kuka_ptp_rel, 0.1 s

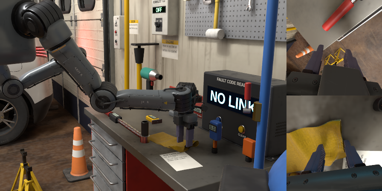R joints 26 16 53 66 -70 -102 -143, 436 -574 29, 0 0 -100, -36 -93 0, 46. L joints 21 -1 -24 99 -24 -101 -33, 545 67 146, 37 6 -93, -92 -16 -37, 50. Torso joints 548. Base. Camera -638 -1143 493, 79 57 -22, 59 -81 0

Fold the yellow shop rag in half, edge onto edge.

R: PTP_REL {A1 1.60, A2 -1.29, A3 2.32, A4 1.63, A5 -0.47, A6 -3.18, A7 -1.37}
